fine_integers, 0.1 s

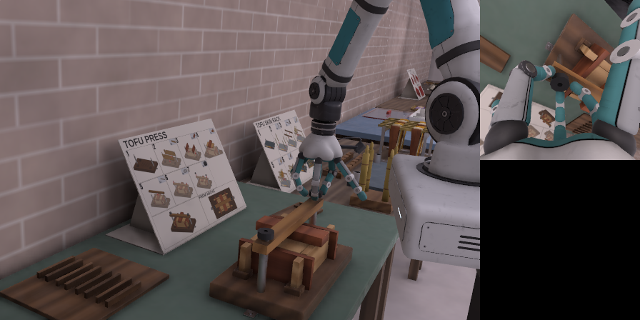R 311 -320 170, 0 0 -100, 60 80 0, 38, tips 0 -27 147, 113 -37 129, 16 22 146, -16 22 146, -113 -37 129. Base. Camera 272 896 563, 19 -95 -26, -98 -21 7
31124,-31981,16978,-9942,-29798,11,3771,0,-2655,14675,11295,-3658,12908,1564,2202,14644,-1578,2192,14627,-11255,-3678,12895,0,0,0

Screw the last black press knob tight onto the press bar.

31094,-31987,17010,-2984,-31266,5,3743,0,-2659,14679,11230,-3605,12971,1565,2216,14640,-1517,2120,14640,-11282,-3689,12869,3,-7,-2
